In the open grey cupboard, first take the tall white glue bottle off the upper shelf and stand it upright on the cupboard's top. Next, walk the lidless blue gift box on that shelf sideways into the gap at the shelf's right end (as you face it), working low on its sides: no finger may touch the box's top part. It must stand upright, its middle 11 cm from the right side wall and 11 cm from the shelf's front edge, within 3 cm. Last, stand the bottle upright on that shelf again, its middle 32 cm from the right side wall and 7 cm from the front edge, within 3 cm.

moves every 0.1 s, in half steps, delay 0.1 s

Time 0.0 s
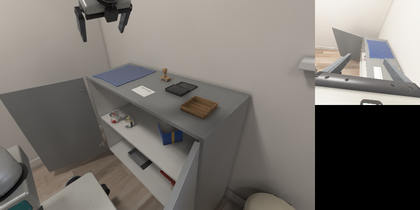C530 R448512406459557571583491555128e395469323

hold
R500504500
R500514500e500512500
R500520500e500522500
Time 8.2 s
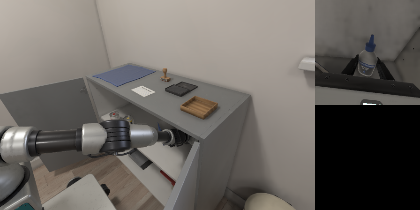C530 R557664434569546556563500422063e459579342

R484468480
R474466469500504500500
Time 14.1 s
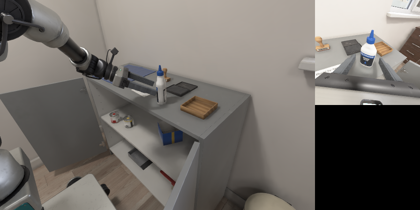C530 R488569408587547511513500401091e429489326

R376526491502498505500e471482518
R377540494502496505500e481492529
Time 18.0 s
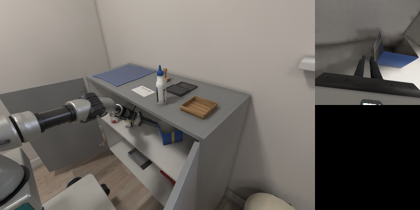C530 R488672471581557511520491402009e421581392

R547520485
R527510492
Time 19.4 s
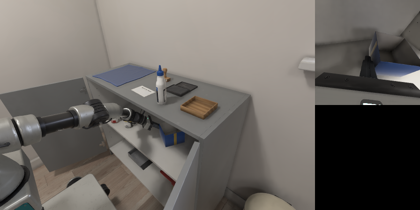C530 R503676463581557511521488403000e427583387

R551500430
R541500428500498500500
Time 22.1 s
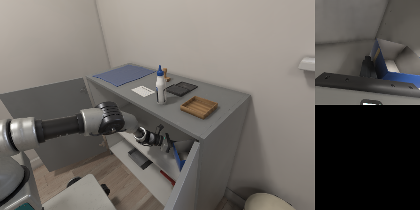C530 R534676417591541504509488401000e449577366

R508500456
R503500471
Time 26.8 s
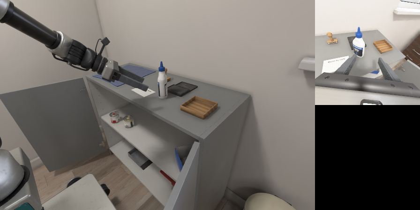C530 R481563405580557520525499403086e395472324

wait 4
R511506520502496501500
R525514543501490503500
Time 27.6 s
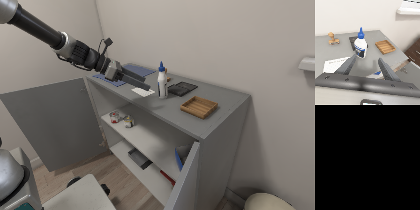C530 R484565409579557523528500404086e399473325

R569536572499486502500
R581538560e607558523
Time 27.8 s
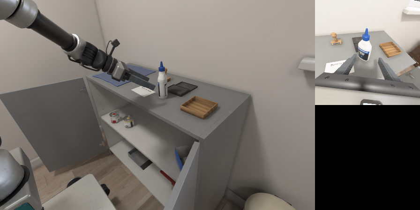C530 R488567416577558526532500405086e408477326

R582536543e591556521
R574532531
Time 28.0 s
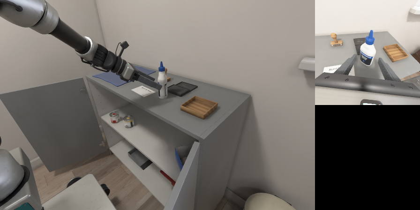C530 R495571421576559528535500406086e418482328

R556524521
R540518514
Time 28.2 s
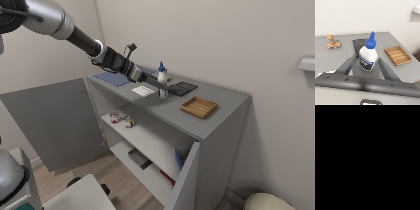C530 R502573423576559528535500406086e425486330

R523510507
hold
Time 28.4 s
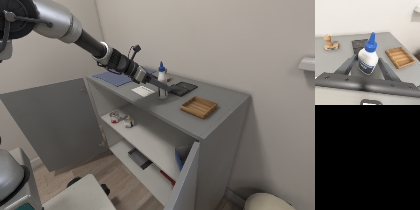C530 R505575424576559528535500406086e428489331

hold
hold
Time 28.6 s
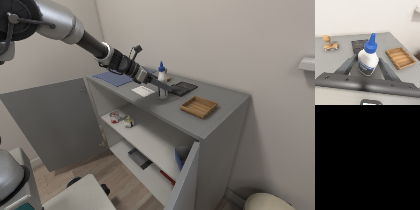C530 R506575425576558528535500406086e429490332

R500500500500500500495
hold
R500500500500500500495
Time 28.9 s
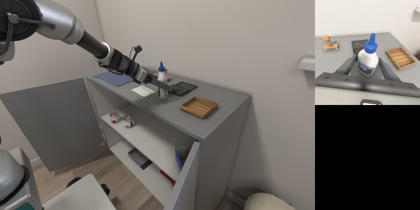C530 R506575425576558528535500406080e429490332

hold
R500500500500500500495
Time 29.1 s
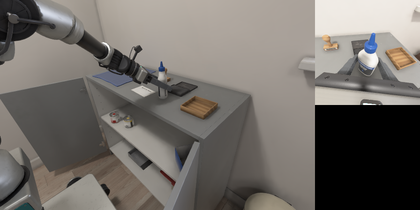C530 R506575425576558528535500406075e429490332

hold
R500500500500500500495
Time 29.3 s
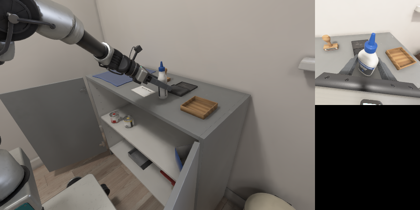C530 R506575425576558528535500406070e429490332

hold
R500500500500500500495
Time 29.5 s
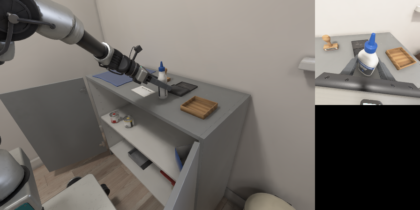C530 R506575425576558528535500406065e429490332

hold
R500500500500500500495
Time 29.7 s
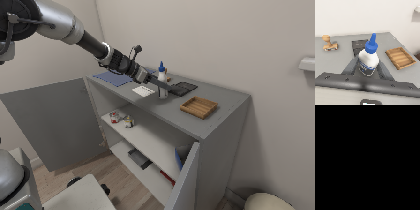C530 R506575425576558528535500406062e429490332

hold
R500498500
R496488498500500500505
R492478494500502500500
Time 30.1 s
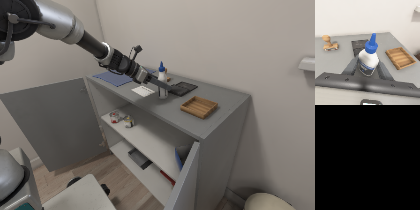C530 R506575425576558528535500406061e429490332

R479468483
R466466473500504500500
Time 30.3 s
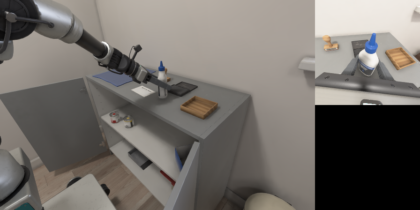C530 R506575424576558528535500406060e428489331

R459472468500504500500
R462480471500504500500
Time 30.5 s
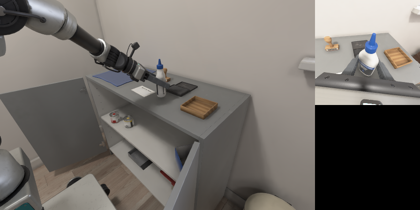C530 R503571422576558528534500406060e425486330

R475490481
hold
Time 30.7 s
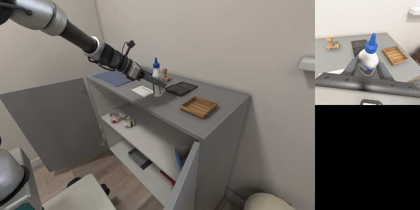C530 R499569420577558527533500406060e421483328

hold
hold
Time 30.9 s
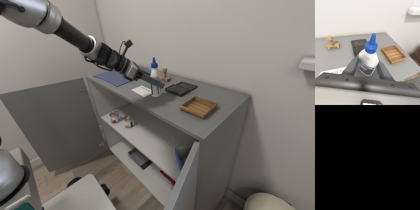C530 R498569418577558526532500405060e419482328

hold
R476496484500504500500
R452492465500506500500e456474486
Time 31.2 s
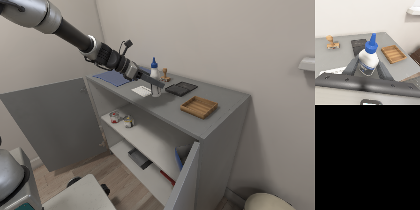C530 R498569418577559526532500405060e419482328

R423492442500508500500
R408500429498510499500
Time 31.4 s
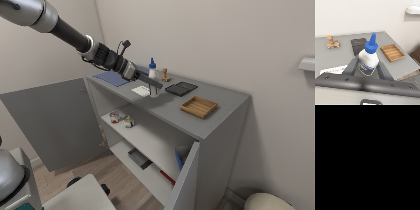C530 R494568416577558525531500405060e416480327

R398514423498510499500
R395530424500510500500
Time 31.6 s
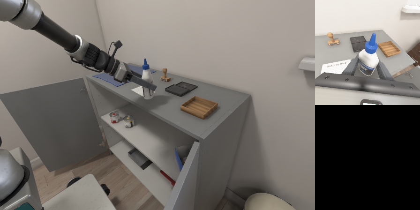C530 R487568410578558523529500404060e408476325

R405556427500510500500
R417580439499508502500
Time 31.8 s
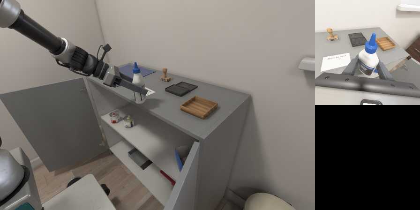C530 R478570404579558521526500403060e398473325

R440604457499506502500e579526518
R461618475e638552534
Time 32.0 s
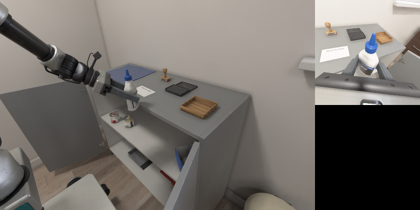C530 R470576398579558519523500403060e395472325

R483628495e669578551
R498632510499498502500e663598566
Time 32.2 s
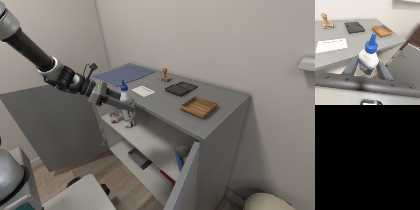C530 R466586395579558518522500402060e405476327

R513632521499496502500e646614572
R523628527500494500500
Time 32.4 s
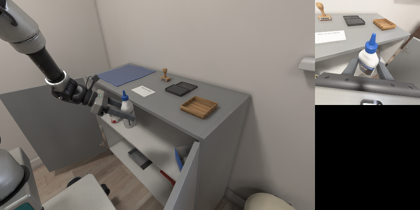C530 R466597396579558518522500402060e420484333

R534624534500494500500
R538622538500494500500
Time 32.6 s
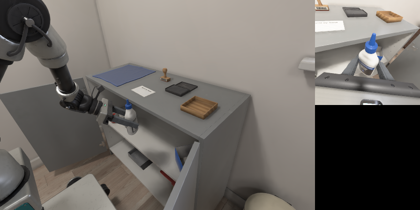C530 R468609398579559519523500403060e432494339

R544618545500494500500
R548614546500494500500
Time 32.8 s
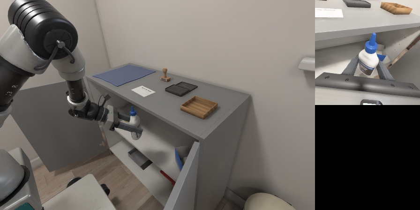C530 R471619401579558520525500403060e440504345

R551610549500494500500
R555608551
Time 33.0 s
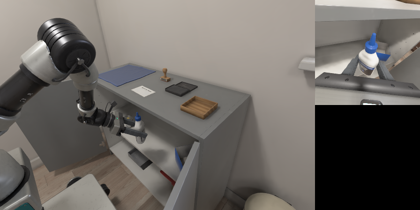C530 R475630405578558522527500404060e445514350

R557606554500496500500
R558604557500496500500
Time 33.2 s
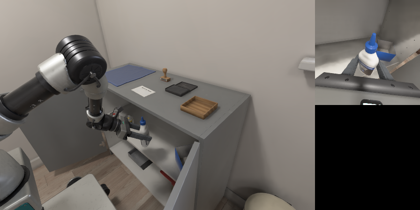C530 R479640409578558523528500404060e449524353

R557598554502494501500
R553590550
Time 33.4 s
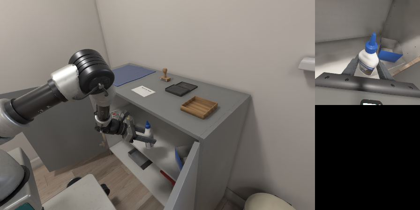C530 R484649414578558523529499404060e451533357

R543578537
R530566528500498500500
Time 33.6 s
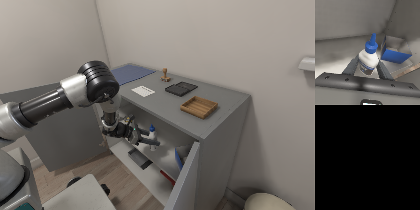C530 R489658419577558525530500405060e452541359

R517546516
R510528506
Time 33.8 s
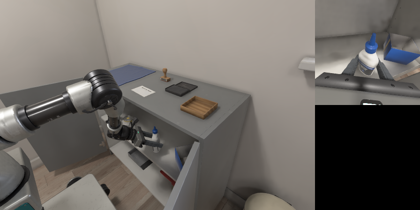C530 R492664421577558525531500405060e453548361

R503512503
hold
